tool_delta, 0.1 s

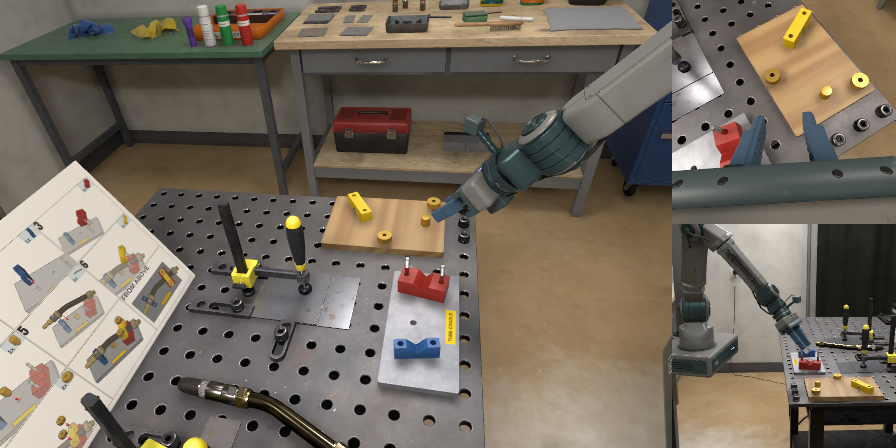R 157 489 644, -51 75 41, 63 0 78, 38. Base. Camera 626, -5 62 78, 100 8 0

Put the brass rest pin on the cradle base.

R510545523488500513500 B500500500
